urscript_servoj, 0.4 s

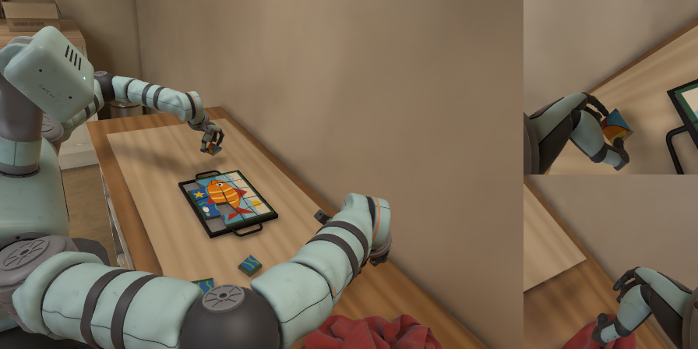R joints 121 85 -104 89 111 -57 40, 649 -352 123, 0 1 -100, 100 10 0, 29, tips 13 11 91, 13 68 91, 5 37 62. L joints 88 77 -63 111 91 -104 117, 595 288 67, 1 1 -100, -88 -48 -1, 28, tips 13 -12 91, 13 -68 91, 6 -38 53. Torso joints 124. Base. Camera 190 -632 627, 47 70 -54, 86 -50 10
servoj([2.1201, 1.4896, -1.8150, 1.5578, 1.9417, -0.9884, 0.7061]) # right
rq_move(162) # right
set_thumb([0.013, 0.011, 0.091]) # right
set_index([0.013, 0.068, 0.091]) # right
set_middle([0.005, 0.037, 0.062]) # right
servoj([1.5427, 1.3501, -1.1007, 1.9451, 1.5838, -1.8179, 2.0455]) # left
rq_move(168) # left
set_thumb([0.013, -0.012, 0.091]) # left
set_index([0.013, -0.068, 0.091]) # left
set_middle([0.006, -0.038, 0.053]) # left
set_torso([0.124])
set_base([0.000, 0.000, 0.0000])

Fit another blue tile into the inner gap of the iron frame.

servoj([2.1086, 1.4907, -1.8066, 1.5291, 1.9494, -0.9848, 0.6699]) # right
rq_move(160) # right
set_thumb([0.013, 0.010, 0.091]) # right
set_index([0.013, 0.069, 0.091]) # right
servoj([1.4614, 1.3486, -0.9955, 2.0243, 1.5336, -1.5391, 1.5536]) # left
rq_move(216) # left
set_thumb([0.013, -0.019, 0.090]) # left
set_index([0.014, -0.061, 0.090]) # left
set_base([0.000, 0.000, -0.0004])
